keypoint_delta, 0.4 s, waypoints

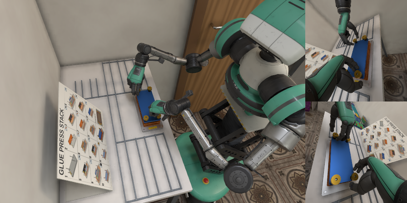R -22 864 760, 0 100 -1, -35 0 -94, 37, tips 15 21 124, 24 73 125, 6 73 125, -10 40 66, -22 39 60. L 86 863 596, 1 100 1, 76 0 -65, 38, tips 15 -20 125, 23 -73 125, 6 -73 125, -10 -40 66, -22 -39 60. Base. Camera 948, 5 78 62, 100 -6 0

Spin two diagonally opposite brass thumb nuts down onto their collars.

R501500479497499492504499510t500500500i500500500m500501500r500500501l500500499 L478499506490500506505500493t500501499i500500500m500501500r500500500l500500500 B500500500
